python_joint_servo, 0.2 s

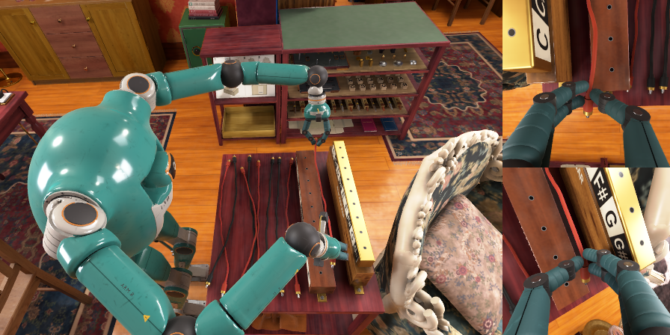R joints 74 56 -47 90 70 -68 59, 636 -177 120, 44 28 -85, 89 -29 36, 1, tips 0 -12 145, 12 4 146, -12 9 146. L joints 84 53 -52 54 95 -84 10, 642 263 108, 7 -35 -94, -99 8 -10, 3, tips 0 13 145, 12 -5 147, -12 -8 146. Torso joints 450. Base. Camera 474 -530 888, -7 65 -76, 100 4 -6
right.servo_j([1.297, 0.983, -0.827, 1.571, 1.223, -1.180, 1.035])
right.gripper.move(0.001)
right.move_thumb(0.000, -0.012, 0.145)
right.move_index(0.012, 0.004, 0.146)
right.move_middle(-0.012, 0.009, 0.146)
left.servo_j([1.461, 0.917, -0.900, 0.936, 1.656, -1.472, 0.181])
left.gripper.move(0.003)
left.move_thumb(0.000, 0.013, 0.145)
left.move_index(0.012, -0.005, 0.147)
left.move_middle(-0.012, -0.008, 0.146)
torso.move(0.450)
base.move(0.000, 0.000, 0.000)

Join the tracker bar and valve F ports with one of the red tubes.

right.servo_j([1.123, 1.075, -0.703, 1.684, 1.287, -0.979, 1.051])
right.gripper.move(0.000)
right.move_thumb(0.000, 0.009, 0.134)
right.move_index(0.012, -0.011, 0.138)
right.move_middle(-0.012, -0.007, 0.138)
left.servo_j([1.366, 0.971, -0.783, 1.020, 1.817, -1.410, 0.183])
left.gripper.move(0.000)
left.move_thumb(0.000, -0.005, 0.136)
left.move_index(0.012, 0.012, 0.139)
left.move_middle(-0.012, 0.005, 0.140)
